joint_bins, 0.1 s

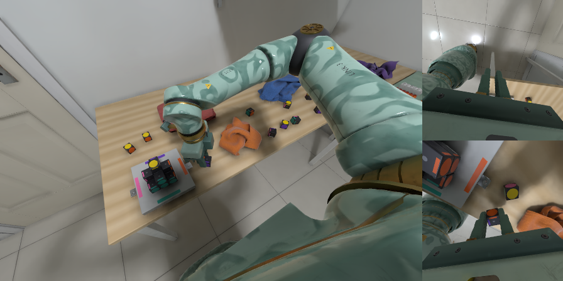R joints 112 32 -105 121 -117 103 4, 414 -132 56, -11 -13 -99, 78 -63 0, 26. L joints 90 75 -52 136 158 -140 22, 373 312 183, -1 0 -100, 100 -8 -1, 12. Torso joints 186. Base. Head -30 52. Camera 202 -37 451, 53 -31 -79, -50 -87 0

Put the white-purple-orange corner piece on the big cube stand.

123 129 136 122 130 131 161 0 128 128 128 128 128 128 128 28 128 128 128 128 128 128
